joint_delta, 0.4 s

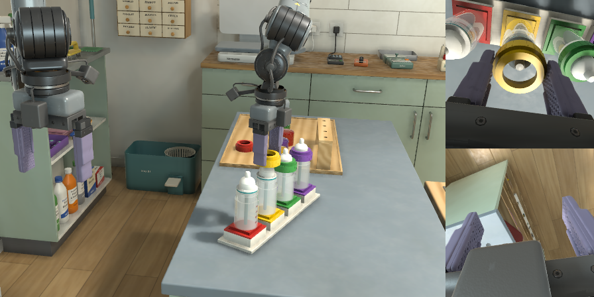R joints 1 1 30 114 0 -116 40, 369 -436 281, 0 0 -100, -94 -35 0, 94. L joints 64 16 -96 80 -72 -22 156, 437 62 176, 0 0 -100, -9 100 0, 57. Torso joints 718. Base. Camera 1056 -884 605, -58 74 -35, 78 63 2

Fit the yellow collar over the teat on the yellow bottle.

L475487488455539492463489 B500500500
